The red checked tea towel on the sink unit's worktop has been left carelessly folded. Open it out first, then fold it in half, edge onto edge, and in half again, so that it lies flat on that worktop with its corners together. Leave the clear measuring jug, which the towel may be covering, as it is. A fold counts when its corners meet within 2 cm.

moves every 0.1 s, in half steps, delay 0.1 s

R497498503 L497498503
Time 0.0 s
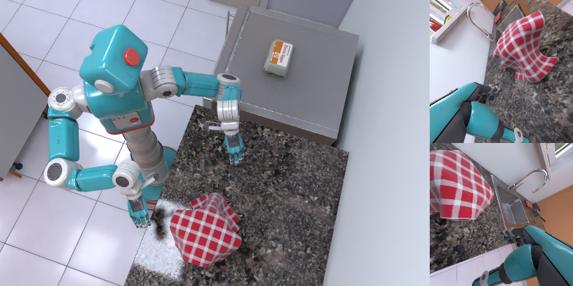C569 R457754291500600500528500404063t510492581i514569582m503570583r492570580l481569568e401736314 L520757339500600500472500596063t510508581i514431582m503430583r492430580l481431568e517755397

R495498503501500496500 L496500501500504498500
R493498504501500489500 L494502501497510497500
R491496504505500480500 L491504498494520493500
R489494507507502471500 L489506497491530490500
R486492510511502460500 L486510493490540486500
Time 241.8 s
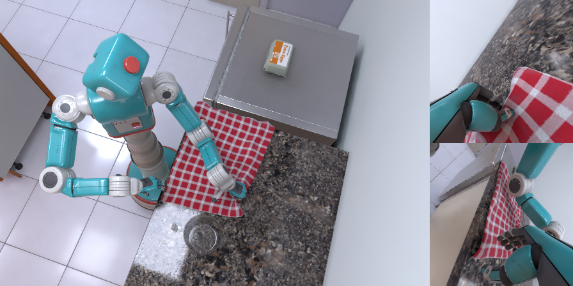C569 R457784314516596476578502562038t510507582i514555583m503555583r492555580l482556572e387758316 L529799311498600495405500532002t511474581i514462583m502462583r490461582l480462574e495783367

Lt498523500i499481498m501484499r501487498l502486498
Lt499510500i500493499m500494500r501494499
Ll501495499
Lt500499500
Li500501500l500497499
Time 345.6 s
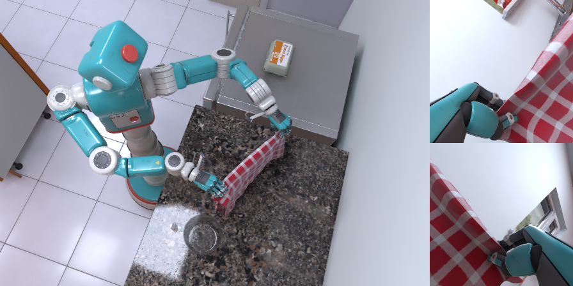C569 R515747306571558461550419469000t510522582i515533583m502532583r491531581l482530572e427741326 L561746349531589467440545566000t512484582i513473580m503475581r492472581l483470572e514745415

hold
hold
hold
hold
hold
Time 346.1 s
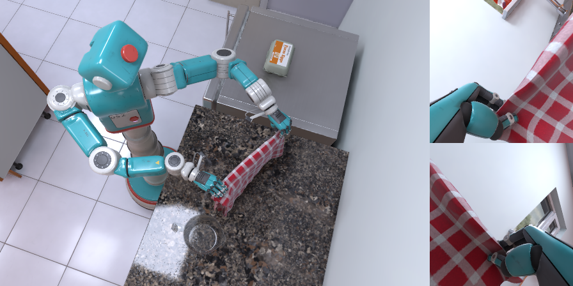C569 R515747306571558461550419469000t510522582i515533583m502532583r491531581l482530572e427741326 L561746349531589467440545566000t512484582i513473580m503475581r492472581l483470572e514745415

R495512504 L493512504501500502500
R491524505502502499500 L489524505
R488532508502504501500 L480530512
R482530511501504504500 L472530518501498502500
R477522515502504506500 L462522527500494500500e477518527
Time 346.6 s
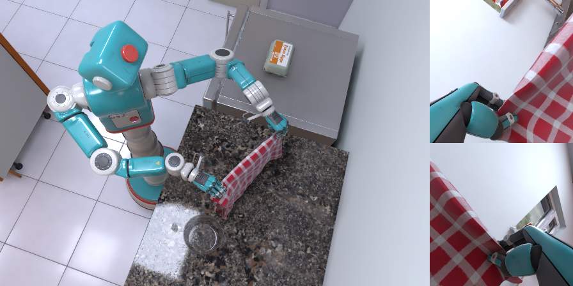C569 R513753307570560460550420467000t510522582i515533583m502532583r491531581l482530572e426745326 L558752351530590468439544566000t511484582i513473580m503475581r492472581l483470572e511748418

R472512518502506506500 L454514534500490500500
R470508519502506506500 L448508538498488501500
R470508519500506506500 L448508538498488501500
R468514519502504506500 L450516537498492501500
R467522524502502506500 L450522537497498503500e451534524
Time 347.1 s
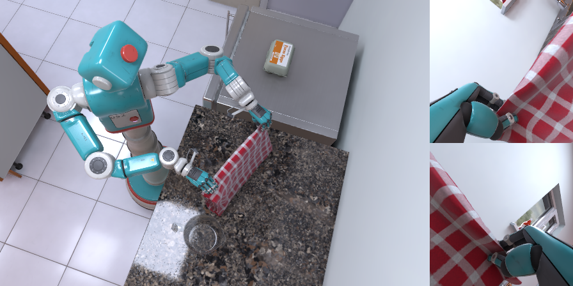C569 R507756311564564457552423464000t510522582i515532583m502532583r491531581l482530572e421748324 L546756360532590470433544560000t511484582i513473580m503475581r492472581l483470572e501755426

R462530527504498507500 L452530537495502504500e441540521
R460536528504498507500 L454536536495506504500e433536521
R458542529504498507500 L454542534493508504500
R458544529504498505500e474520497 L455544533491508505500
R460546528504498505500 L457546533490510503500e418524513
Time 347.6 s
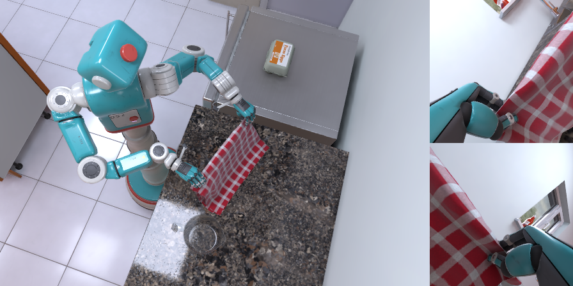C569 R498765318561569460557427462000t510522582i515532583m502532583r491531581l482530572e415752323 L535765368528589464434545560000t511484582i514473580m503475581r492472581l483470572e487762431

R462544527504498505500 L461546532490510501500e421520506
R467538524504500505500 L468538526489506499500e435508506
R476528517503500503500 L474528520494504500500
R486514510 L485514513
R493504504501500502500 L495504505
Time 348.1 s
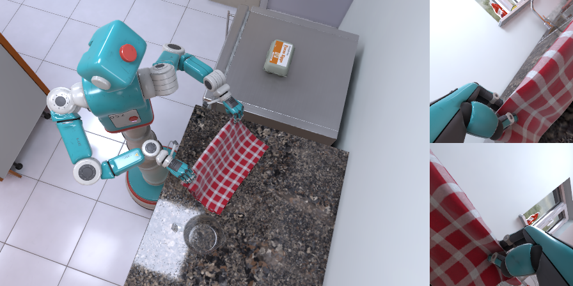C569 R490775323559572463560431460000t510522582i515532583m502532583r491531581l482530572e409758323 L527775374525586456438550560000t511483582i514473580m503475581r492472581l483470572e468764434

hold
R498498501
hold
L497498503498500499500
hold
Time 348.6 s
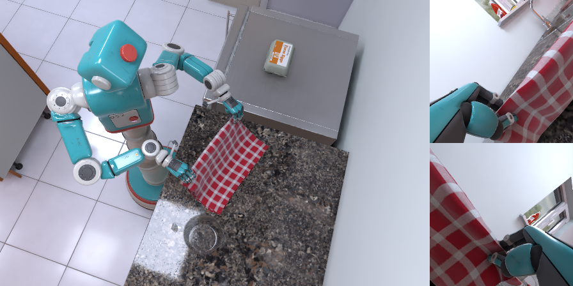C569 R490775323558572463561431460000t510522582i515532583m502532583r491531581l482530572e409758323 L527775374525586455438550560000t511483582i514473580m503475581r492472581l483470572e468764434

L497498503500500500500
hold
R493504504 L493504504
R486514508 L486514508499498498500
R477524515501500502500 L477524515499496496500
